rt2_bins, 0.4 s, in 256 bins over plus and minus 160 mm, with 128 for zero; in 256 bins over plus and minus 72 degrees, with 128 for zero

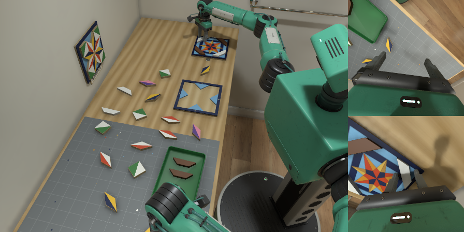R 154 -924 26, 1 1 -100, 32 -95 -1, 46. L 610 227 211, 0 0 -100, 0 100 0, 110. Base. Camera 645 459 975, -14 -64 -76, -97 22 -1

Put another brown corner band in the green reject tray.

0 127 128 134 128 128 128 148 128 128 128 128 128 128 0 128 128 128
